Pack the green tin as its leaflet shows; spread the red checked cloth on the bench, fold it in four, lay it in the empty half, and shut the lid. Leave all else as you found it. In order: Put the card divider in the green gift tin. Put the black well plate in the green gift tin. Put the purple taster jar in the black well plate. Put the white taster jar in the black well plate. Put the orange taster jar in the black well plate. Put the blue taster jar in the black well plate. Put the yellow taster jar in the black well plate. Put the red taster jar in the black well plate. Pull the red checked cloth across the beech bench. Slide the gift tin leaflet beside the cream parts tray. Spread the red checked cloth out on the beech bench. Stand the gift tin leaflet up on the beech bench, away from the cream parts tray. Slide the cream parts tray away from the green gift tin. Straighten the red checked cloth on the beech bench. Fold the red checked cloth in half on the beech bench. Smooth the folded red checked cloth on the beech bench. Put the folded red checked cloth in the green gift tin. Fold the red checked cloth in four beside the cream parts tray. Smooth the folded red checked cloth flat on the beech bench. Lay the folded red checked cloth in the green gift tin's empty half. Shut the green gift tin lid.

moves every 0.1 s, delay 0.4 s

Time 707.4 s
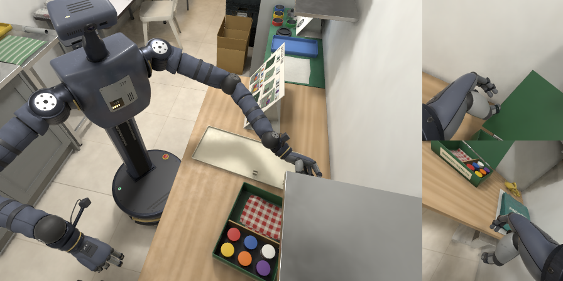C554 R415716293500600500592500460060t515509624i523584625m506584626r490540566l479539560e317660328 L591702350515531406401500485022t515472625i524435625m507435626r490460566l479461559e521677460

L493500487e494506487
L494500490e495504490
L494500494499500498500e494509496
L492500499498500495500e493517503
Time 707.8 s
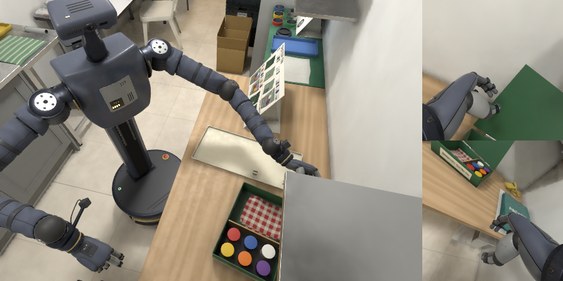C554 R415716293500600500592500460060t515509624i523584625m506584626r490540566l479539560e317660328 L590702342514531406401500485022t515472625i524435625m507435626r490460566l479461559e518679452

L489497503496501491500e490525508
L486494506494503489500e487530510
L486492508495507488500e487528513
L487491509497512487500e489523513
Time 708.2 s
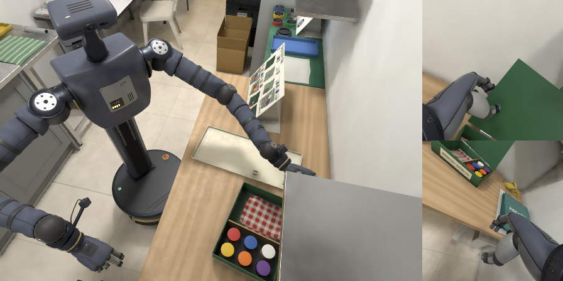C554 R415716293500600500592500460060t515509624i523584625m506584626r490540566l479539560e317660328 L587702338515530406401502485022t515472625i524435625m507435626r490460566l479461559e516682448

L488491509499514486500e492517513
L487492508500514486500e495512512
L486492508500513487500
L486493508501513487500
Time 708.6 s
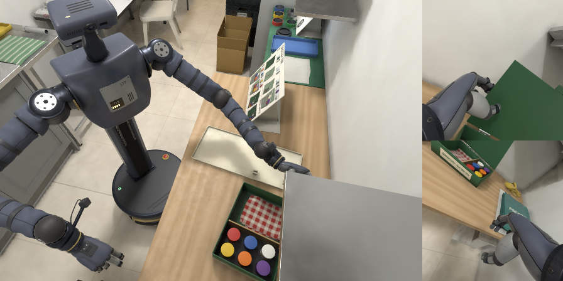C554 R415716293500600500592500460060t515509624i523584625m506584626r490540566l479539560e317660328 L582699340512522403402517492023t515472625i524434625m507435626r490460566l479461559e511693452

L484494508502512487500
L483495508503512486500
L482497509503511486500e498504511
L480498510504511486500e498504513
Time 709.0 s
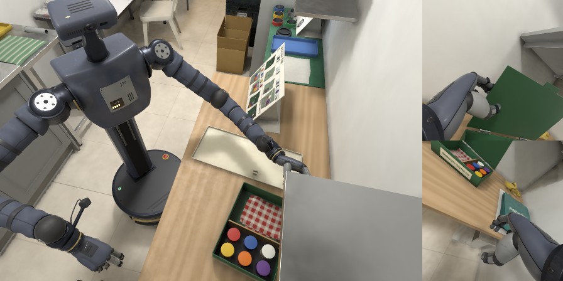C554 R415716293500600500592500460060t515509624i523584625m506584626r490540566l479539560e317660328 L575696344497522402408536511022t515472625i524434625m507435626r490460566l479461559e509698458

L478501510505510487500e500503516
L478503510505509487500e502501518
L478505510506508486500e502499519
L477506510506508486500e502498519
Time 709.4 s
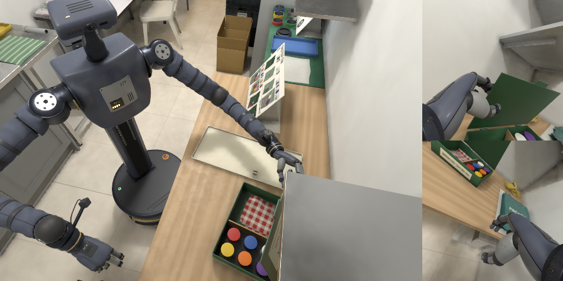C554 R415716293500600500592500460060t515509624i523584625m506584626r490540566l479539560e317660328 L568695348486528405420554528022t515472625i524434625m507435626r490460566l479461559e509699463

L476508511507507486500e501498519
L476511511507506486500
L477512510508505486500t500499499
L478515509508504487500
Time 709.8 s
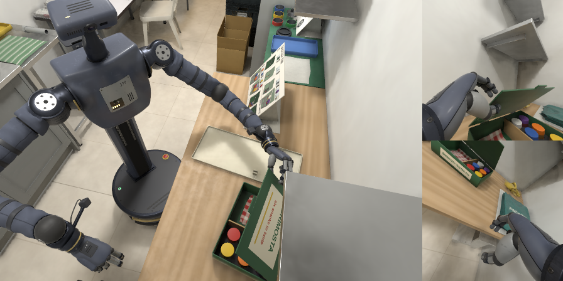C554 R415716293500600500592500460060t515509624i523584625m506584626r490540566l479539560e317660328 L558697352481540410437565542023t515473625i524434625m507435626r490460566l479461559e510700471

L480517509508504487500t500498499
L481521508508503487500
L485523506508502487500t500499500
L488525505508501487500
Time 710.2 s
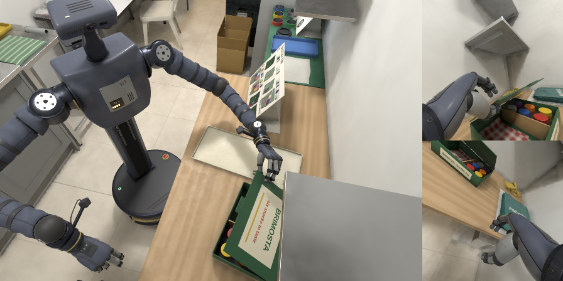C554 R415716293500600500592500460060t515509624i523584625m506584626r490540566l479539560e317660328 L548702357484553417455571554023t515472624i524434625m507435626r490460566l479461559e510699479

L491526504509500487500
L493526503508499488500
L500520502505499492500
L505514501
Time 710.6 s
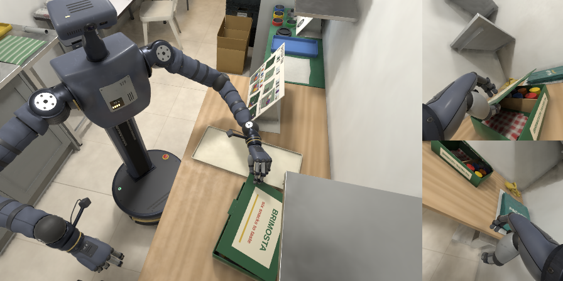C554 R415716293500600500592500460060t515509624i523584625m506584626r490540566l479539560e317660328 L541712360493565425471571564022t515472624i524434625m507435626r490460566l479461559e511696485

L507507503
L505504506
L504502508
L503503508
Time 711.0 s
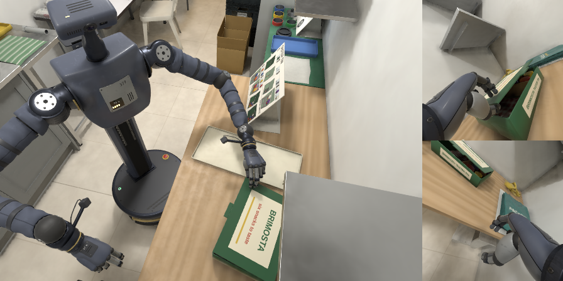C554 R415716293500600500592500460060t515509624i523584625m506584626r490540566l479539560e317660328 L540722361504572431480568570022t515472624i524434625m507435626r490460566l479461559e512694487

L503505506t500499501
L502508504
L501511502t500501500
L500513501
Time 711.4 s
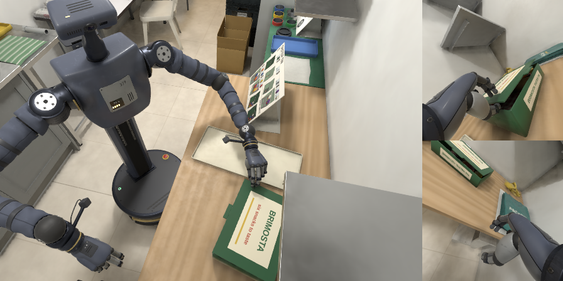C554 R415716293500600500592500460060t515509624i523584625m506584626r490540566l479539560e317660328 L542724364503572431480568570022t515472624i524434625m507435626r490460566l479461559e510697488

L500512500
L500508500
hold
hold
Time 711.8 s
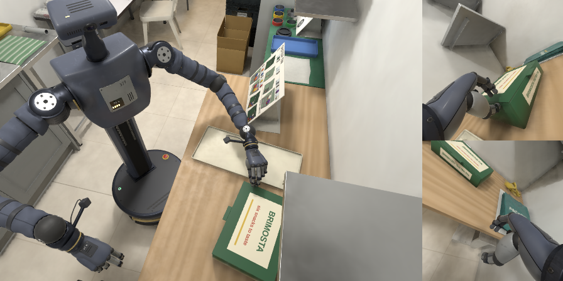C554 R415716293500600500592500460060t515509624i523584625m506584626r490540566l479539560e317660328 L543728365503572431480568570022t515471625i524434625m507435626r490460566l479461559e507700488

hold
L499500510
L499496521m499501499e497499520
L499482527m499502499e503487528
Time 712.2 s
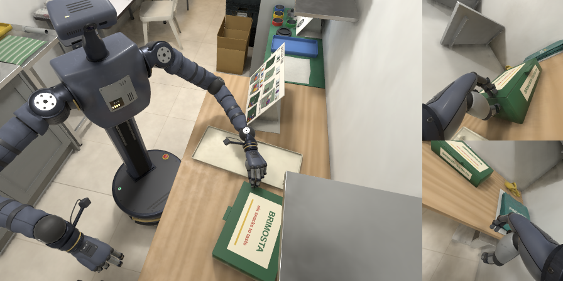C554 R415716293500600500592500460060t515509624i523584625m506584626r490540566l479539560e317660328 L543730365504572431481568570023t515472624i524434625m507434626r490460566l479461559e505703487

L499466526
L499455524
L499454521
L499461516
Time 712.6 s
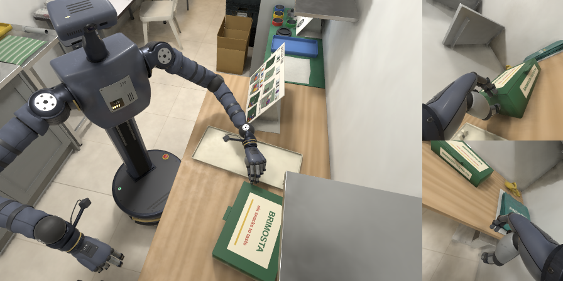C554 R415716293500600500592500460060t515509624i523584625m506584626r490540566l479539560e317660328 L542729371503572431480568570022t515472624i524434625m506435625r490460566l479461559e504703491

L499473510
L499486505
hold
hold
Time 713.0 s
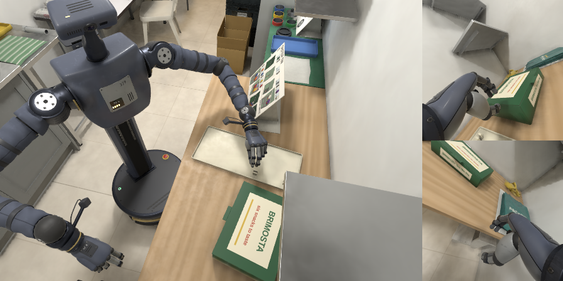C554 R415716293500600500592500460060t515509624i523584625m506584626r490540566l479539560e317660328 L542711381504572431480568570022t515472624i524434625m506435625r490460566l479461559e510688504

hold
hold
hold
hold
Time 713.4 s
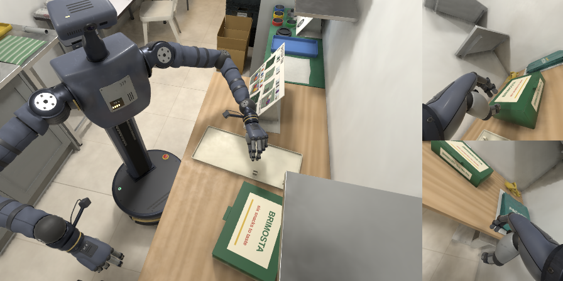C554 R415716293500600500592500460060t515509624i523584625m506584626r490540566l479539560e317660328 L542705383503572431480568570022t515472624i524434625m506435625r490460566l479461559e512680508

hold
hold
hold
hold
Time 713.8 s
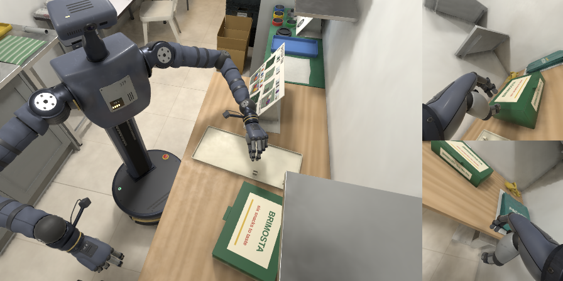C554 R415716293500600500592500460060t515509624i523584625m506584626r490540566l479539560e317660328 L542706383503572431480568570022t515472624i524434625m506435625r490460566l479461559e512680508

hold
hold
hold
hold
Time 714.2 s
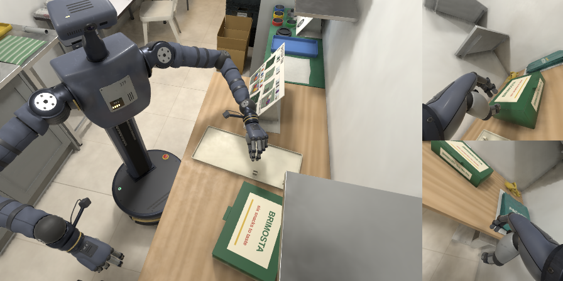C554 R415716293500600500592500460060t515509624i523584625m506584626r490540566l479539560e317660328 L542706383503572431480568570022t515472624i524434625m506435625r490460566l479461559e512681508

done
